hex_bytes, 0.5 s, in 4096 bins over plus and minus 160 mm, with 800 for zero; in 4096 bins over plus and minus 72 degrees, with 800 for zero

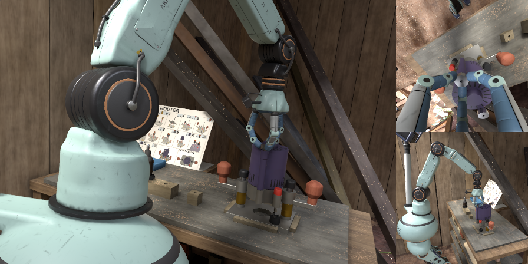R 201 171 822, 1 100 0, -10 0 99, 20, tips 0 -18 145, 15 9 145, -15 9 145. Base. Camera 422, 2 18 98, 100 -9 0

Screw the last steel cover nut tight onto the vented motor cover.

7FD8018067FA7FDE1FF63800800800800800800800800800800800800
